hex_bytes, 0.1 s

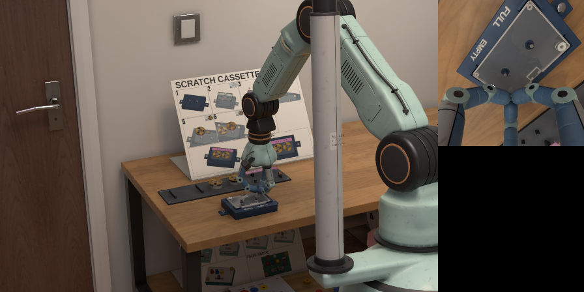R 92 849 1797, -2 100 1, -56 -2 83, 4, tips 0 -10 132, 9 5 133, -9 5 133. Camera 879, -1 37 93, 100 2 0

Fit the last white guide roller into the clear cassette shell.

7FF7FE8088027FF80EFEE800800800800800800800800800
